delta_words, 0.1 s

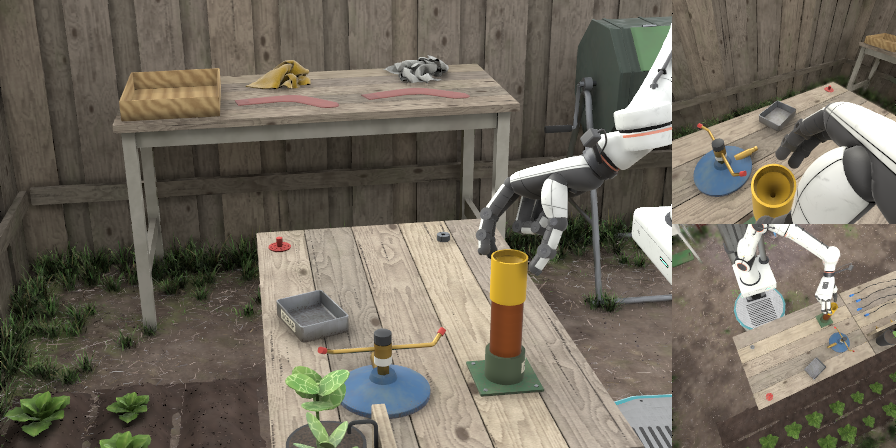R 275 658 1455, -36 87 -32, -67 0 74, 77, tips 21 17 177, 34 115 178, 9 116 178, -14 55 90, -30 56 83. Base. Camera 890, -1 38 93, 100 3 0

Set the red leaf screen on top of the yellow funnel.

R right 8 up 33 away 7 tipaway 0t500500500i500501500m500500500r500501502l501500502
